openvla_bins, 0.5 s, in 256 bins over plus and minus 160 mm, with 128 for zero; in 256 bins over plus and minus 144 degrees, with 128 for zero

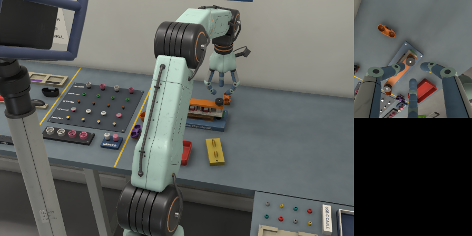R 150 -100 1413, 3 77 64, -8 64 -76, 39, tips 0 -28 146, 23 14 146, -24 14 146. Base. Camera 1002, -2 -76 -65

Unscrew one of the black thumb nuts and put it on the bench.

127 133 135 128 129 129 71 128 128 128 128 128 128 128 128 128 128 128 128
